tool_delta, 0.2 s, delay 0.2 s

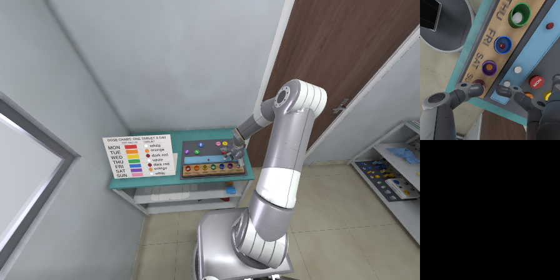R 169 840 531, 0 100 0, -50 0 87, 22, tips 0 -24 158, 30 124 157, 0 21 160, -30 124 157. Base. Camera 920, 0 76 65, 100 0 0

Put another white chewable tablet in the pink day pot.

R508527512495500477505t500497500i500500501m500503500r500500500 B500500500
